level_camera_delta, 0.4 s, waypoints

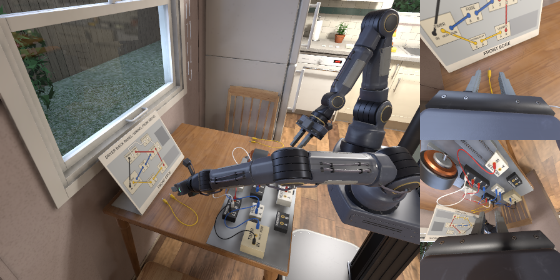R 361 571 811, -57 77 -29, 45 0 -89, 22. L -119 740 741, -55 65 52, 75 12 65, 40. Base. Camera 837, 1 56 83, 100 -2 0

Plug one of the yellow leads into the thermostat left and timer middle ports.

R500500500500500500500 L476539512511489492500 B500500500
